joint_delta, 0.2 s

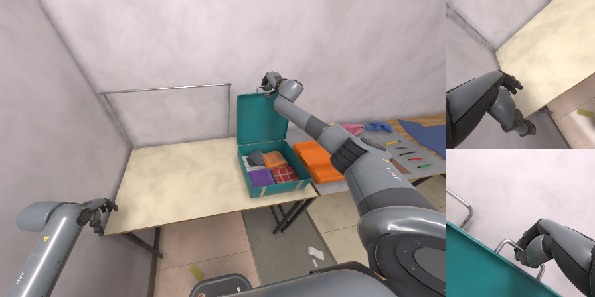R joints 57 50 -49 54 18 -12 57, 870 -367 425, 68 1 -73, 73 1 68, 0, tips 17 41 123, 24 52 123, 6 49 124, -13 52 121. L joints -18 36 4 122 32 -77 11, 418 394 151, -20 0 -98, -98 -1 20, 80, tips 17 2 123, 28 -94 125, 6 -95 124, -17 -94 121. Torso joints 797. Base. Head -10 45. Camera 131 -14 754, 70 -12 -71, -17 -98 0

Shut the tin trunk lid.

R484516514536490485508500t502517493i499493497m500497498r500498499 L498500501502500501500499t500500500i500500500m500501500r500500500 B500500500
